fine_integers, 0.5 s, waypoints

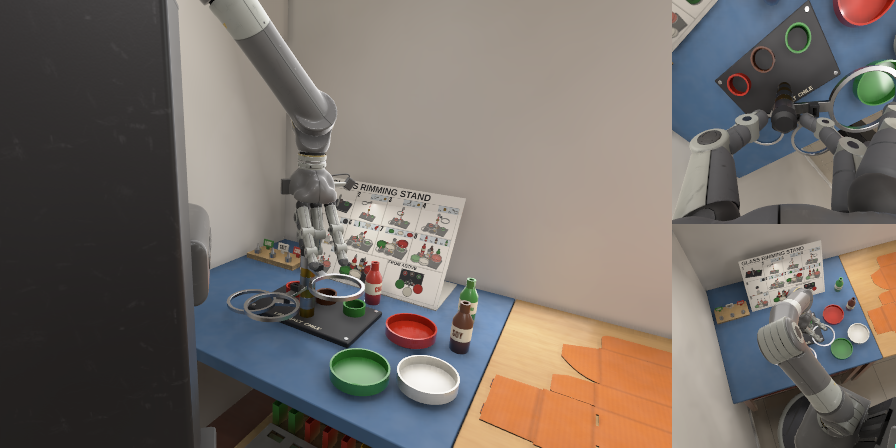R 369 -312 183, 0 0 -100, -99 -11 0, 43, tips 0 -34 176, 30 125 157, 0 32 178, -30 122 159. Base. Camera -484 -129 499, 92 -26 -29, -26 -96 5
36949,-31220,18324,-23412,20883,-32,4291,0,-3412,17620,3034,12463,15697,0,3209,17805,-3034,12230,15918,0,0,0

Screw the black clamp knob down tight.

36940,-31244,18335,-23411,20878,-53,1498,0,-1214,17058,3034,11963,16097,0,315,16947,-3034,12099,15931,-5,0,0
